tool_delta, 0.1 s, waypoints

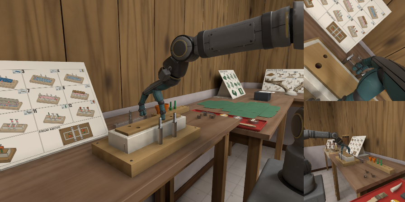R 0 138 525, -1 100 -1, -74 0 67, 69, tips 12 -2 105, 20 79 106, 5 80 105. Base. Camera 238, 0 18 98, 100 1 0

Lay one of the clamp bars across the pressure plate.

R503513491500499499483t500510500i500490500m500490500 B499500500
